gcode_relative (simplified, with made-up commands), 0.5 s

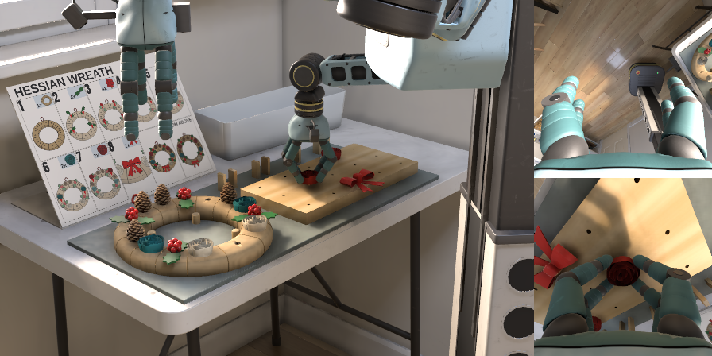R 174 -435 60, 0 0 -100, 100 6 0, 25, tips 19 -20 129, 19 21 130, -19 20 130, -19 -21 130. L 428 306 442, 0 0 -100, 0 -100 0, 112, tips 19 66 131, 19 -66 131, -19 -66 131, -19 66 131. Base. Camera 341 1297 754, -4 -93 -37, -100 5 -1

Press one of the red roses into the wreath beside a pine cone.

T1 G91 G1 X46.6 Y27.7 Z67.5 A0.0 B0.0 C0.0 S10.3
T1 M100 (thumb) 0.1 -1.3 0.9
T1 M100 (middle) 0.0 0.1 1.0
T1 M100 (ring) 0.0 -0.4 1.0
T2 G91 G1 X-0.3 Y0.0 Z0.1
